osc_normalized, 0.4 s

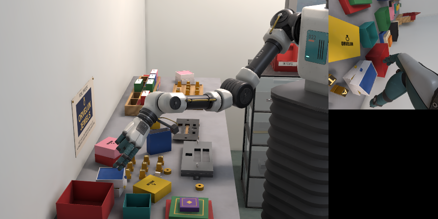R 733 -223 113, 56 -38 -74, 58 81 3, 96, tips 15 -12 123, 24 105 124, 6 106 125, -10 40 66, -22 39 60. Base. Camera 1361 899 738, -55 -77 -34, -81 58 0

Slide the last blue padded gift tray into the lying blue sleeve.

[0.031, 0.019, -0.040, -0.059, -0.036, 0.018, -1.00, 0.000, 0.000, 0.000, 0.000, 0.000, 0.000, 0.000, 0.000, 0.000, 0.000, 0.000, 0.000, 0.000, 0.000, 0.000, 0.000, 0.000, 0.000]
